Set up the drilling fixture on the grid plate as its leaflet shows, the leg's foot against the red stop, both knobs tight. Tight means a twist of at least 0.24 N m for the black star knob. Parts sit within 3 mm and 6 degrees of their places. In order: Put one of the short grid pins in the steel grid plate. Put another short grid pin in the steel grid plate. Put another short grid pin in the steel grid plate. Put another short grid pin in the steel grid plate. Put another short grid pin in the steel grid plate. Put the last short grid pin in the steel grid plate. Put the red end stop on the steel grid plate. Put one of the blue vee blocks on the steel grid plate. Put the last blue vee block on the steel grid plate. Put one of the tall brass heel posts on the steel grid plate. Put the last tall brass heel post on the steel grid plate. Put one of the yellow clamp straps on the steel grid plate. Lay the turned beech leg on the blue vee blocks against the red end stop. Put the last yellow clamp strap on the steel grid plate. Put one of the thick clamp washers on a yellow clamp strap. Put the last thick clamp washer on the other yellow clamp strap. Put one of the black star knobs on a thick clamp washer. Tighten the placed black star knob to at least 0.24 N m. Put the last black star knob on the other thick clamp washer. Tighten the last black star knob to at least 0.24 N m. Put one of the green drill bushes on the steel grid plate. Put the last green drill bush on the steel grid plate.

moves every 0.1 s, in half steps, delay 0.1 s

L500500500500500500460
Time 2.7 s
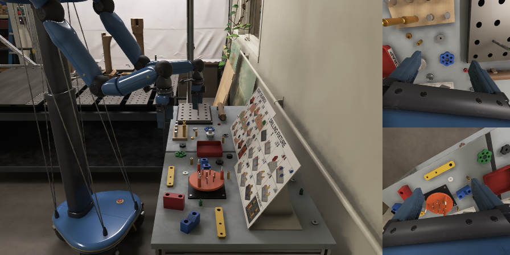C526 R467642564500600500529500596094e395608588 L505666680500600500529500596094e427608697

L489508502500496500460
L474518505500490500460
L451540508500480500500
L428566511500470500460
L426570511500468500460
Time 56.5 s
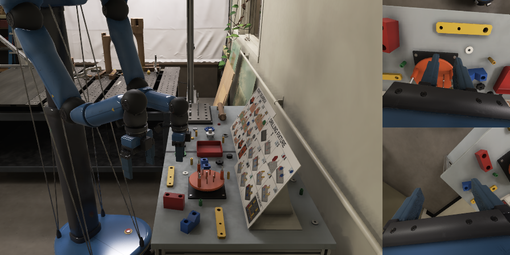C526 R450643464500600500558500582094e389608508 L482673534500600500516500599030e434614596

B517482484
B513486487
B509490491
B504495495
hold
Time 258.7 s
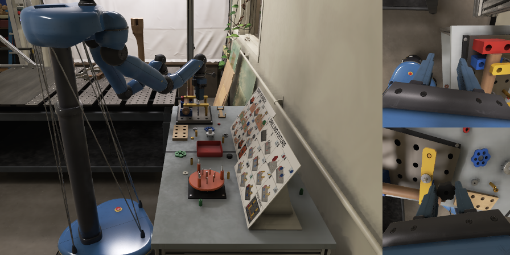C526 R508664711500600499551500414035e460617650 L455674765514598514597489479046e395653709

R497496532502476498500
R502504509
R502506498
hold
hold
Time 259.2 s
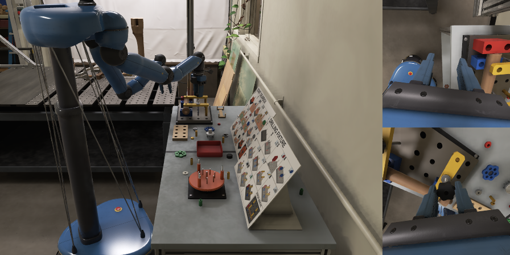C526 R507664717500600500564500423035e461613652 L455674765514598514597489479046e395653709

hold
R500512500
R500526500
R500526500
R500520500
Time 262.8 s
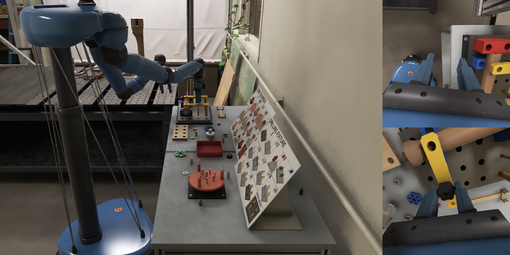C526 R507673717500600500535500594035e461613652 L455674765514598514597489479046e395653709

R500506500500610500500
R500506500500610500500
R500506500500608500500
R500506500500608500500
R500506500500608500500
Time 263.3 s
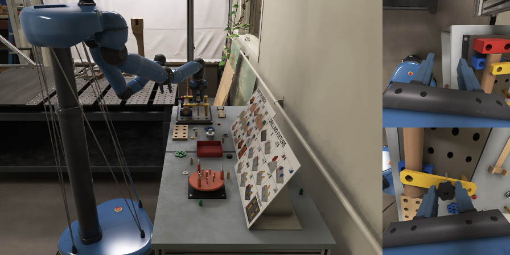C526 R507673717500600500598500517035e461613652 L455674765514598514597489479046e395653709

R500506500500602500500
R500506500500564500500
hold
hold
hold
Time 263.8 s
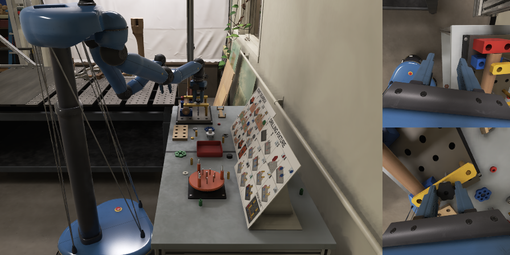C526 R507673717500600500592500460035e461614652 L455674765514598514597489479046e395653709

R500506500500502500511
hold
hold
hold
hold
R500500500500500500500
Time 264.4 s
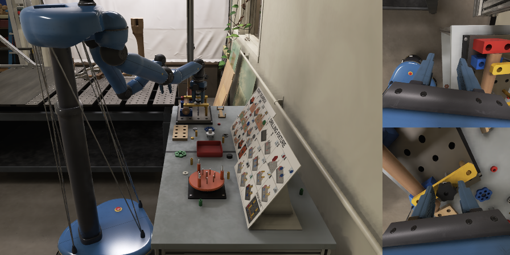C526 R507674717500600500591500459046e460614652 L455674765514598514597489479046e395654709

R498496500500474500500
R498494500500428500500
R500496500500396500500
R500498500500388500500
R500498500500388500500
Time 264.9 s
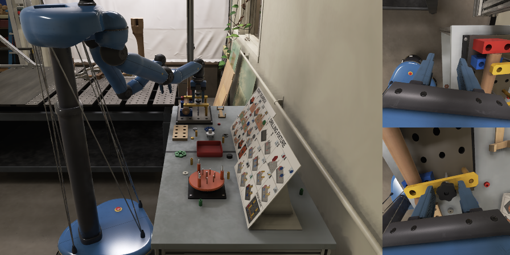C526 R507673717500600500599500517046e461614652 L455674765514598514597489479046e395653709

R500500500500388500500
R500500498500388500500
R498498498500386500500
R498498500500386500500
R500500500500388500500
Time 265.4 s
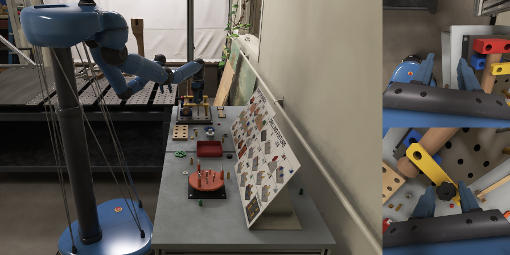C526 R507673717500600500531500595046e460614652 L455674765514598514597489479046e395653709

R500500500500388500500
R500500500500388500500
R500500500500388500500
R500500500500388500500
R498498500500388500500
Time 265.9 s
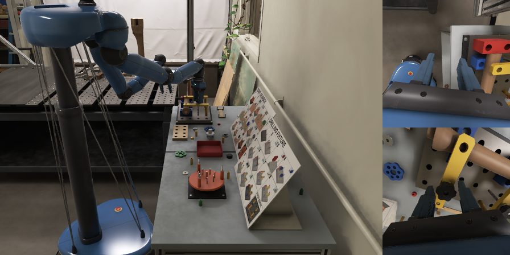C526 R507673717500600500430500571046e461614652 L455674765514598514597489479046e395653709

R498498500500388500500
R500500500500386500500
R500500498500386500500
R500498498500388500500
R500500500500388498500
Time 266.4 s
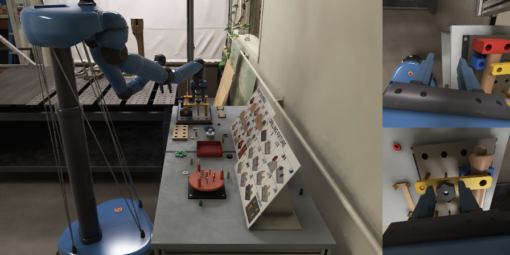C526 R507673717500600500404500470046e461613652 L455674765514598514597489479046e395653709

R500500500500388498500
R498500500500388500500
R500498500500388500500
R500498500500388500500
R500500500500414500460
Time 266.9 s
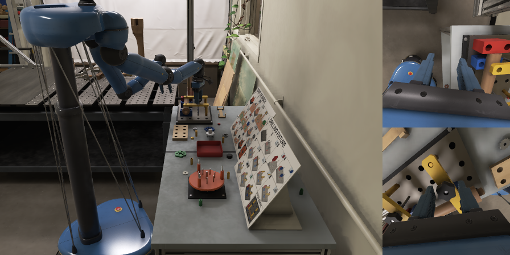C526 R507673717500600500471500404046e461614652 L455674765514598514597489479046e395653709

R500500500500460500460
R500498500500490500460
hold
R500500500500500500490
R500500500500500500490
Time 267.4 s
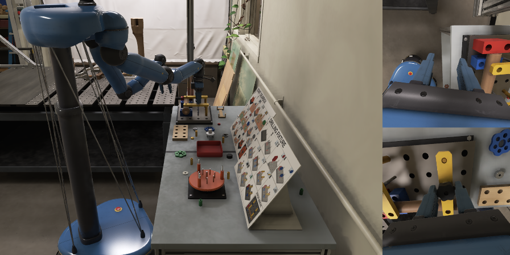C526 R507673717500600500511500401035e461613652 L455674765514598514597489479046e395653709

R500500500500526500490
R498500500500572500500
R498500500500604500500
R498500500500612500500
R500500500500612500500
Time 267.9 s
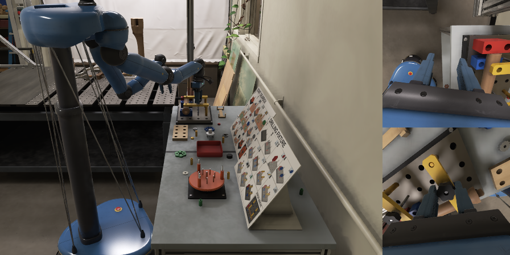C526 R507673717500600500445500417035e461614652 L455674765514598514597489479046e395653709

R500500500500614500500
R500500500500612500500
R500500500500612500500
R500500500500614500500
R500500500500614500500
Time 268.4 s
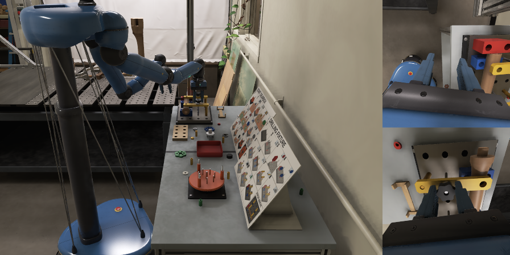C526 R507673717500600500401500511035e461614652 L455674765514598514597489479046e395653709

R500500500500612500500
R500500500500612500500
R500500500500612500500
R500500500500614500500
R500500500500614500500
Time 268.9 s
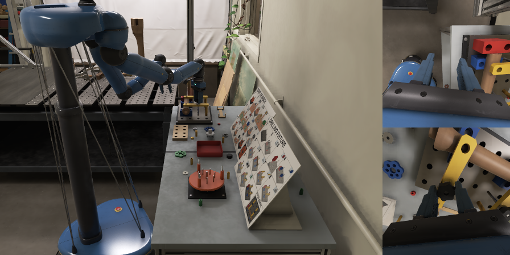C526 R507674717500600500464500593035e460614652 L455674765514598514597489479046e395653709

R500500500500612500500
R500500500500612500500
R500500500500614500500
R500500500500614500500
R500500500500612500500
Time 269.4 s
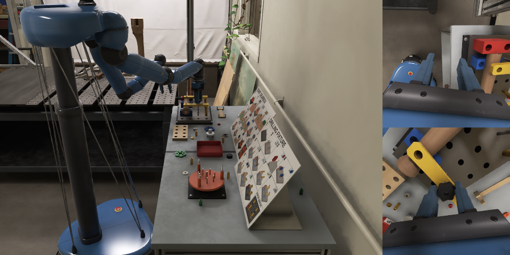C526 R507674717500600500566500575035e460614652 L455674765514598514597489479046e395653709

R500500500500612500500
R500500500500614500500
R500500500500614500500
R500500500500612500500
R500500500500586500500
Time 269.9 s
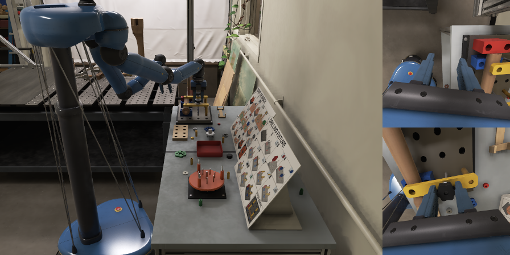C526 R507674717500600500597500476035e461613652 L455674765514598514597489479046e395653709

R500500500500540500500
R500500500500510500500
hold
hold
R500500500500500500511
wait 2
